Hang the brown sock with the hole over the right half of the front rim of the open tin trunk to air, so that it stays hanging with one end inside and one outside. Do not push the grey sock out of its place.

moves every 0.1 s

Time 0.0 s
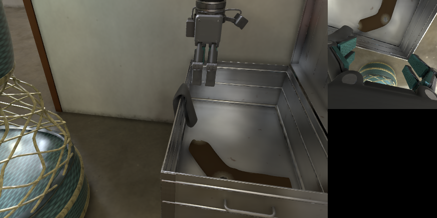C534 R525570395500600500483500401112e466417350

R500500500500500500460
R507503499500500500460
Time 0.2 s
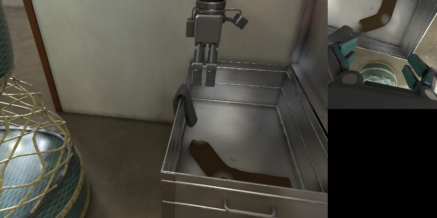C534 R526570395500600500483500401105e467417350

R518509497500500500460
R531516495500500500470
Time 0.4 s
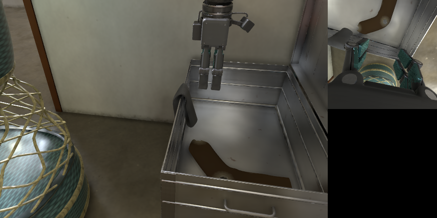C534 R531573394500600500483500401066e469420349

R542521494
R547523493500499500500
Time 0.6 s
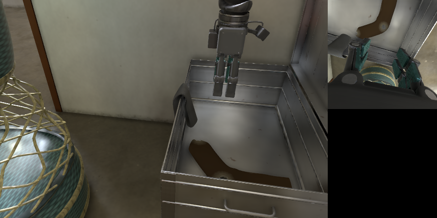C534 R540577393500600500483500401065e473427348

R549524492e525543492
R550525492e524545493
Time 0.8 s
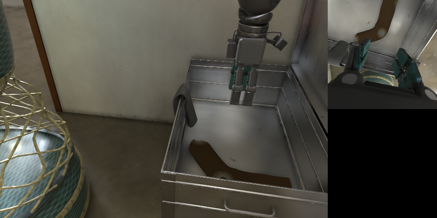C534 R551583391499600500484500401065e479436346

R550525492e522546496
R550524493500499499500e520548498
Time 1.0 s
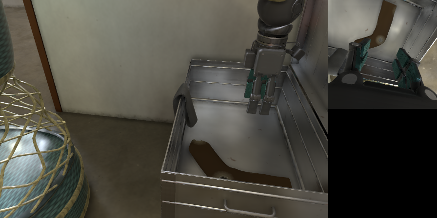C534 R562588390499600500484500401065e484446345

R550524493e518551500
R550525492e517555502
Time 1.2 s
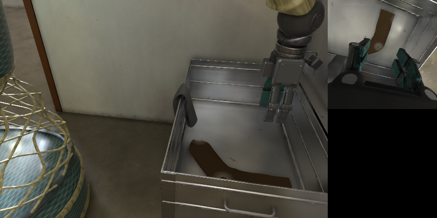C534 R573593388499600500485500401065e488458345

R549525493e515559504
R545522494e512558507
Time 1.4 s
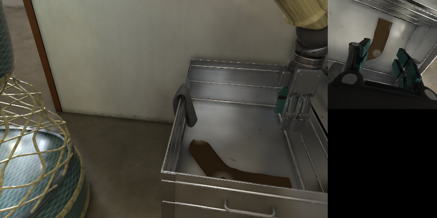C534 R583598387499600500485500401065e492471346

R539519494e508554509
R527512496499499498500e504538507
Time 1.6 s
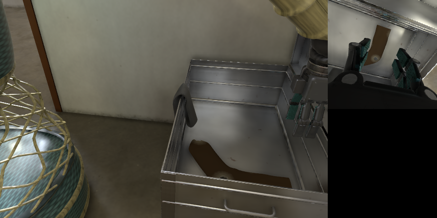C534 R591602386499600500485500401065e493483348

R511506499e501515505
R502500501500500499500e500502500
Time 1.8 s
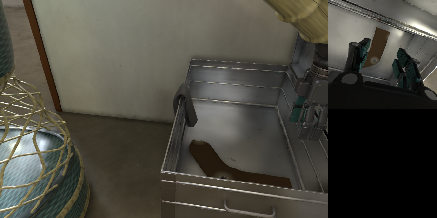C534 R593603386500600500486500401065e494488349

Re500499500
hold
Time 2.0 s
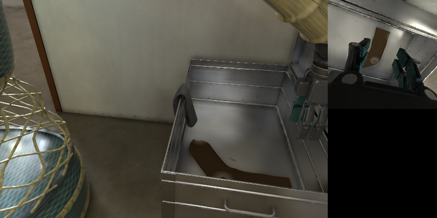C534 R593603386500600500485500401065e494488348

hold
hold
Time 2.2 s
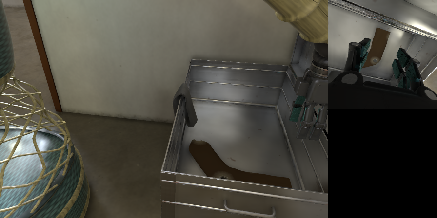C534 R592603386500600500485500401065e494488349

hold
hold
R500503500e500504499
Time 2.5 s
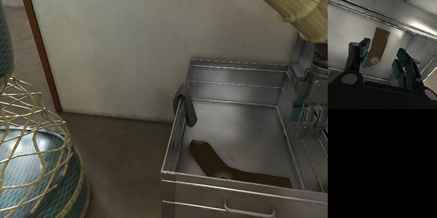C534 R593603386500600500485500401065e494487349

R500509500e500510499
R500517500e500517500
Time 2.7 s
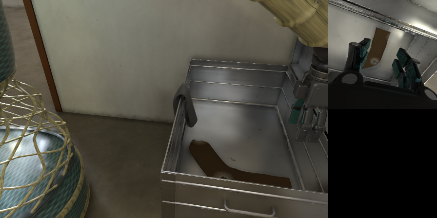C534 R592606386500600500485500401065e494490348

R500521500e500521500
R500526500e500525501
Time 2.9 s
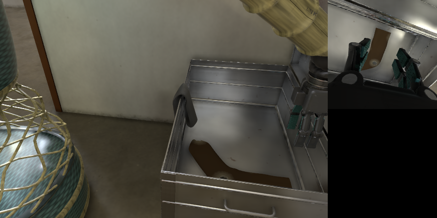C534 R593611386500600500485500401065e494494348

R500526500e500525501
R500522500e500522500
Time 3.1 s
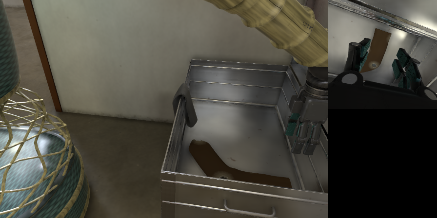C534 R593617386500600500485500401065e494500349

R500520500e499520499
R500521500e500521500
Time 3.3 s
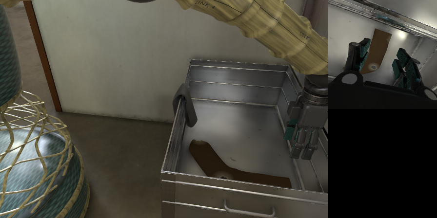C534 R593621386500600500485500401065e494504349

R500519500e500519501
R500516500e500517500
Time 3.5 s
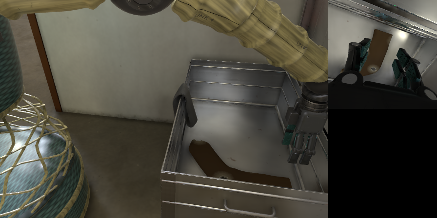C534 R593625386500600500485500401065e494509349

R500518500e500519500
R500521500e500521500
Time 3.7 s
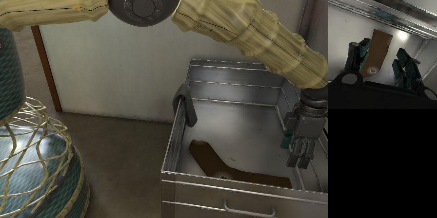C534 R593630386500600500485500401065e494513349

R500520500e500520500
R500518500e499518499
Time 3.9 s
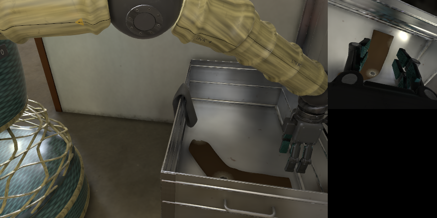C534 R593634386500600500485500401065e494517349

R499519500e500519499
R499518500e500518499
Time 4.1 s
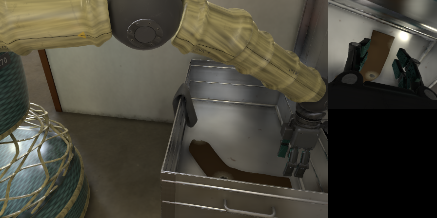C534 R592638386500600500485500401065e494522349

R500511500e500513500
R501504500
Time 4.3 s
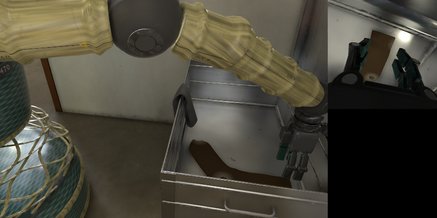C534 R593640386500600500485500401065e494525348

hold
hold
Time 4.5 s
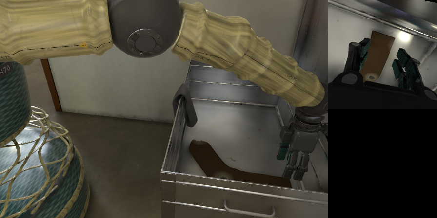C534 R593640386500600500485500401065e494525348

hold
hold
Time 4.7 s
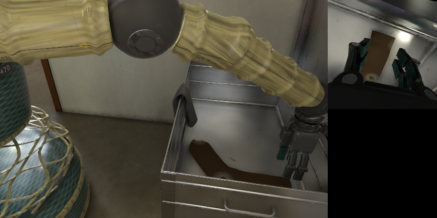C534 R593640386500600500485500401065e494525349

R499512501
R498524502
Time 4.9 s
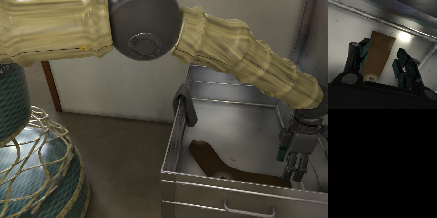C534 R592643386500600500485500401065e494526349

R497535502500501500500
R498535501
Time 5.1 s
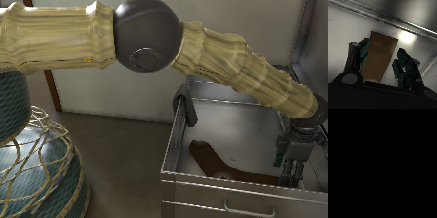C534 R592651386500600500484500401065e494532350

R498530501500501500500
R499522501
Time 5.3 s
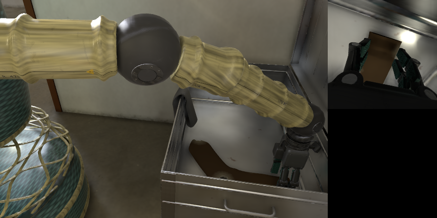C534 R592657386499600500484500401065e494538351

R500516500
R500516500
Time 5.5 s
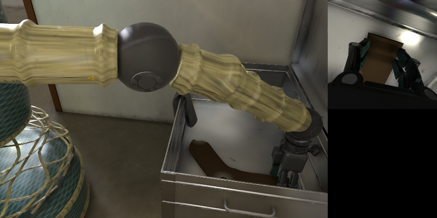C534 R592660386499600500484500401065e493542352

R500510500
hold
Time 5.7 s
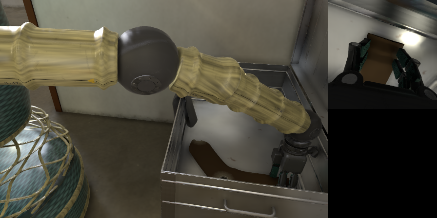C534 R592661386500600500484500401065e493544352

R499504500500500500497
R499503500500500500509
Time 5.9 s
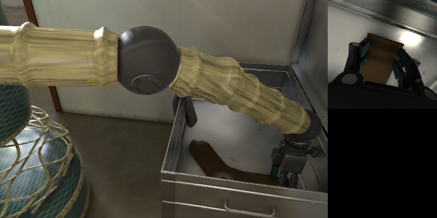C534 R592661387500600500484500401063e493544352

R499504500500500500490
R499504500
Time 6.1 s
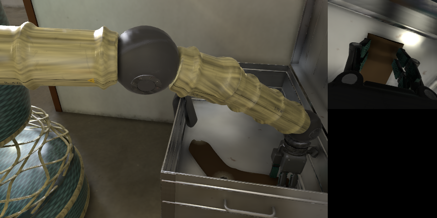C534 R592661386500600500484500401058e493543352

R499503500499500500510
R499505500499500500509
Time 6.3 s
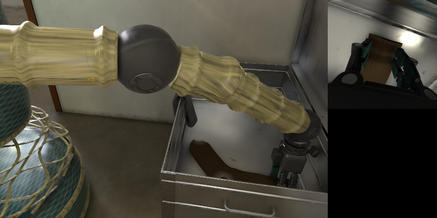C534 R592661386500600500484500401067e493543352

hold
hold
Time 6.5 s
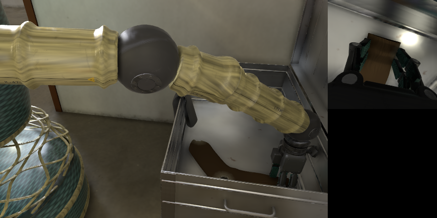C534 R592661387501600500484500401064e493543352

hold
R499503500
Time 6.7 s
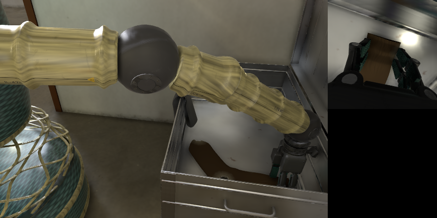C534 R592661387501600500484500401064e493543352

R499503500500500501490
R499503500500500501490
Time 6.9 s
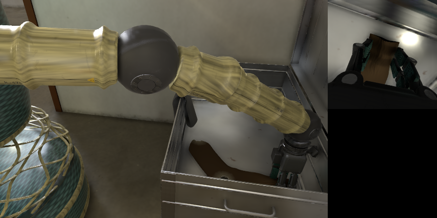C534 R592661387500600501484501401055e493543352

R499504499499500500490
R499504500499500500490
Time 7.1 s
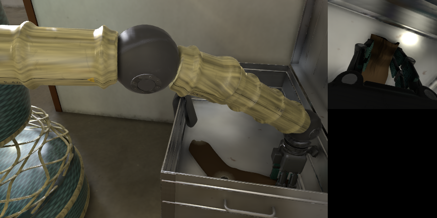C534 R592661387501600501484501401045e493543352

R499505500499500501490
R498505500499500501490
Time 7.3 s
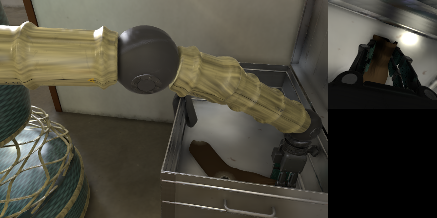C534 R592661387500600501484501401038e493543352

R498506499499500500490
R498506499499500500490
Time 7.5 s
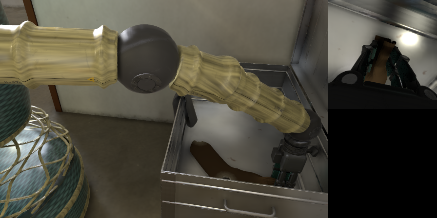C534 R592661387501600501484501401029e493543352

R499506499499500500490
R499506499499500501490
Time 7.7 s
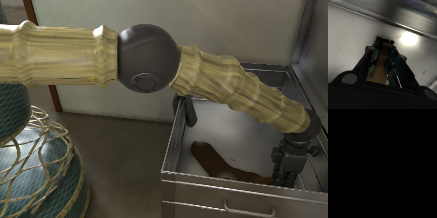C534 R592661387501600500484500401020e493543352

R498506499499501501490
R498505500499501500491
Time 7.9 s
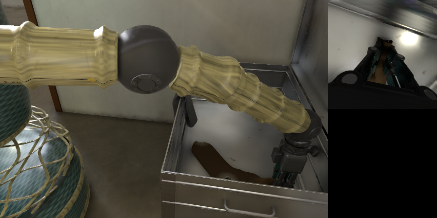C534 R592661387500600500483500401013e493543352

R498505500500500500492
R499505500500500501494
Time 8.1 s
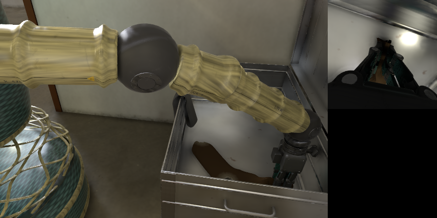C534 R592661387501600500483501401010e493543352

R498503499500500501495
R496493500499500500495
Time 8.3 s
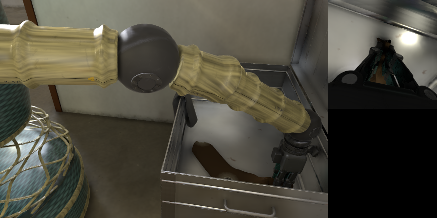C534 R592660386500600500483500401010e493543352

R493481501499500500495
R490463501e501454491
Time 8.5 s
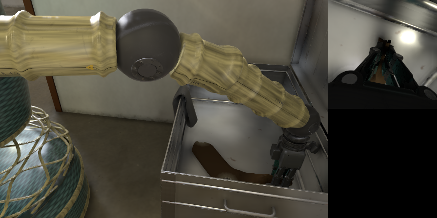C534 R590655387501600499483499401010e494537351

R486452501501500501500e499444485
R482448501501500502500
